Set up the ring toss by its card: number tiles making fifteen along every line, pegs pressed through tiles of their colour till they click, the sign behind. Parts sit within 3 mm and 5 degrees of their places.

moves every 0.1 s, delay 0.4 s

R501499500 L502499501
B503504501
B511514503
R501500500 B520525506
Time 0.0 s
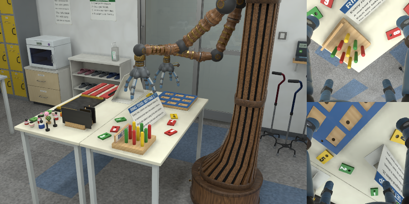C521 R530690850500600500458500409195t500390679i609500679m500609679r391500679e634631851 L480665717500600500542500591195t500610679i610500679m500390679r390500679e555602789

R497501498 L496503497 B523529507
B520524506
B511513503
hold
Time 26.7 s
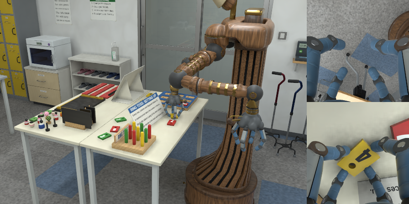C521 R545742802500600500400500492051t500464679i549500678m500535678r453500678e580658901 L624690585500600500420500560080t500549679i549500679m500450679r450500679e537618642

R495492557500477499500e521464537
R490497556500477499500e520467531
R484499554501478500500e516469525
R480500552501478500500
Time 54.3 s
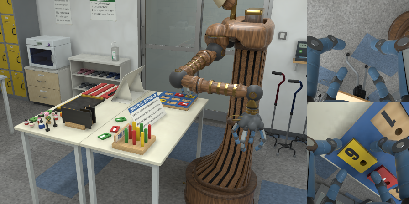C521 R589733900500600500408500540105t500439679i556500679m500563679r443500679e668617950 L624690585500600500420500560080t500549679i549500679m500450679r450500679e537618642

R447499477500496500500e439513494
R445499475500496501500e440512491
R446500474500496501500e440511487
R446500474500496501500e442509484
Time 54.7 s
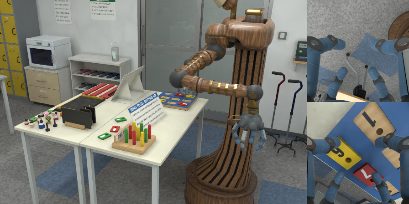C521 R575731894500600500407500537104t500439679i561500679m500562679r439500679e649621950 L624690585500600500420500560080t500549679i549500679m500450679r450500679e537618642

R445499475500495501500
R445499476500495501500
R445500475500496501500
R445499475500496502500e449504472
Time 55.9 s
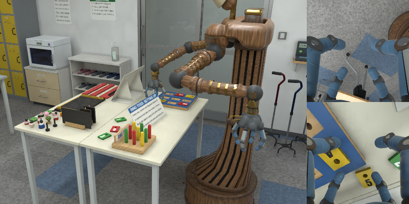C521 R501731860501600500402502518103t500439679i561500679m500561679r439500679e578629917 L624690585500600500420501560080t500549679i549500679m500450679r450500679e537618642

R477504491501499502500
R489502497501499502500
R497501500
hold
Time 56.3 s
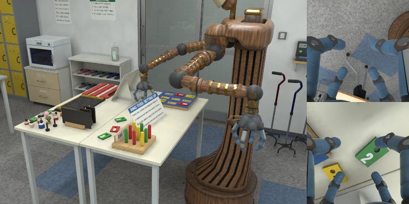C521 R478732850502600499401502512103t500439679i561500679m500561679r439500679e563631899 L624690585500600500420501560080t500549679i549500679m500450679r450500679e537618642

R501500501
hold
hold
R502510500t500503500i497500500m500498500r503500500
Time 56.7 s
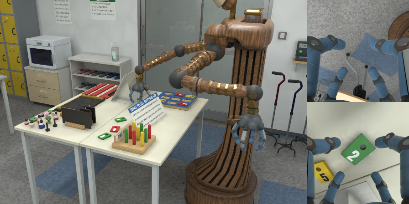C521 R474733848501600500401501511103t500439679i561500679m500561679r439500679e561631896 L624690585500600500420500560080t500549679i549500679m500450679r450500679e538618642

R502520500t500505500i495500500m500495500r505500500
R502521500t500505500e498510490
R501517500t500505500i495500500m500495500r505500500e498507491
R502511500t500505500i495500500m500495500r505500500
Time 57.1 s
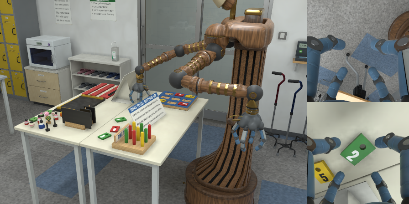C521 R473734848500600500401500511103t500439679i561500679m500561679r439500679e561631896 L624690585500600500420500560080t500549679i549500679m500450679r450500679e538618642

R502506500t500505500i495500500m500495500r505500500
Rt500505500i495500500m500496500r505500500
Rt500505500i495500500m500496500r505500500
Rt500505500i495500500m500496500r505500500
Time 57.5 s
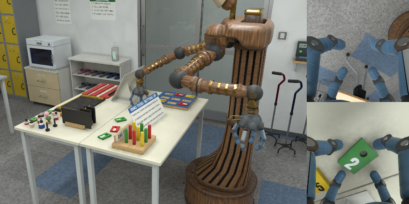C521 R474743848500600500401500511089t500446679i554500679m500555679r445500679e561636892 L624690585500600500420500560080t500549679i549500679m500450679r450500679e538618642

Rt500505500i495500500m500496500r505500500
Rt500505500i500501500m500496500r499500500
Rt500505500m500496500
Rt500505500m500496500
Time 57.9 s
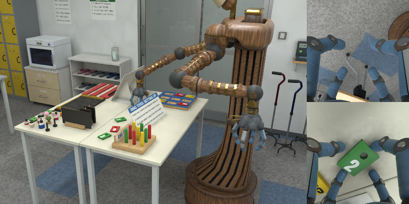C521 R474744848500600500401500511078t500453679i550500679m500550679r450500679e561636892 L624690585500600500420500560080t500549679i549500679m500450679r450500679e538618642

Rt500505500m500496500
Rt500505500m500496500r501500500
Rt500505500m500496500
Rt500505500m500496500
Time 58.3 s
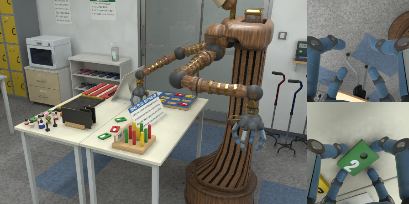C521 R474744848500600500401500511066t500459679i550500679m500545679r449500679e561636892 L624690585500600500420500560080t500549679i549500679m500450679r450500679e538618642

Rt500505500m500496500
Rt500505500m500496500
Rt500501499i497500499m500498499r503500499
Rt500504498i492500498m500494498r508500498
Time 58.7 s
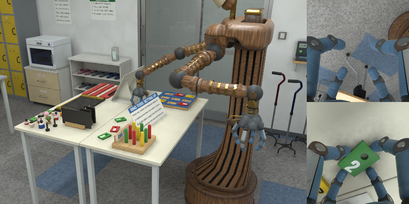C521 R474744848500600500401500511055t500466679i550500679m500540679r449500679e561636892 L624690585500600500420500560080t500549679i549500679m500450679r450500679e538618642

R502499501t500507497i488499497m500489496r512500497
R506492505500504500500t500508497i488500497m500488496r513500497
R511483512500508500500
R520472523499515500500
R530465532499523500500e524484544
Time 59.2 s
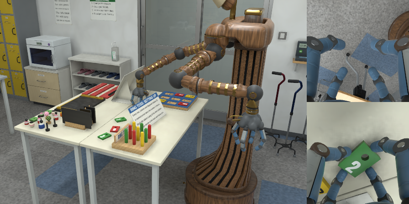C521 R474744848500600500401500511052t500468679i548500678m500539679r451500679e562636892 L624690585500600500420500560080t500549679i549500679m500450679r450500679e538618642

R537471540500529500500e532486547
R541482545500532499500e538494544
R543492546499533499500e542501540
R543497547500534499500e544503536
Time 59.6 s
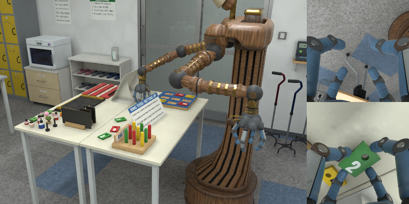C521 R480735855499600500404500529051t500468679i548500678m500539678r451500679e566634901 L624690585500600500420500560080t500549679i549500679m500450679r450500679e538618642

R543500547500534499500e545505532
R542500546499533499500e547506529
R543500546499533499500e549506526
R543500546500533499500e549506522
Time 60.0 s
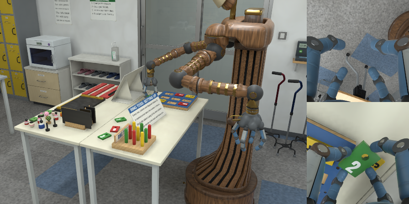C521 R500728877499600501434499575051t500468679i548500678m500539678r451500679e589630926 L624690585500600500420500560080t500549679i549500679m500450679r450500679e538618642

R543500546500533499500e550506519
R542500546500533499500e550505516
R540501544500531499500e547505512
R536503539500528499500e542506508
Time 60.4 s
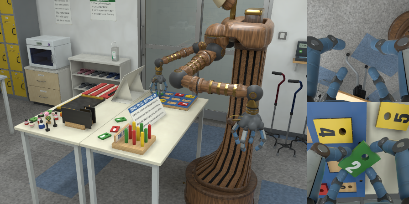C521 R519728897499600500479500598051t500468679i548500678m500539678r451500679e612633938 L624690585500600500420500560080t500549679i549500679m500450679r450500679e538618642

R528504529500522500500e531506504
R519504520501515500500
R510503511501507499500
R503502504500502499500
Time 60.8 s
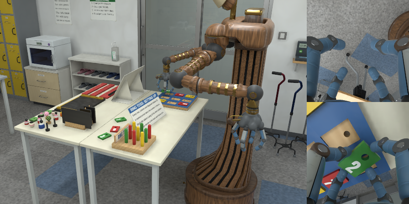C521 R536729916500600500527500596051t500468679i548500678m500539678r451500679e634636944 L624690585500600500420500560080t500549679i549500679m500450679r450500679e538618642

hold
R501500500
Rr512501497
hold
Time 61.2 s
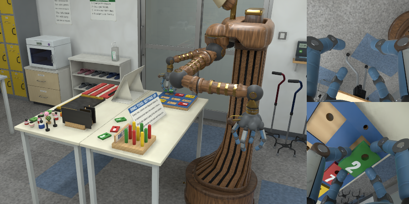C521 R541731921500600500541500591051t500468679i548500678m500539678r451500679e640637944 L624690585500600500420500560080t500549679i549500679m500450679r450500679e537618642

R501500501
R501504500
R501509498
R501510498500499500500
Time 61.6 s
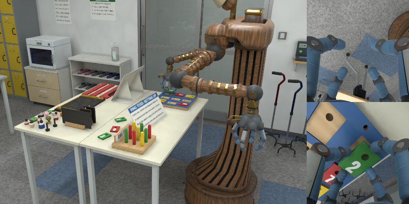C521 R541731921500600500540500591051t500468679i548500678m500539679r451500679e640637944 L624690585500600500420500560080t500549679i549500679m500450679r450500679e537618642

R501509499
R501507500
R501504500
hold
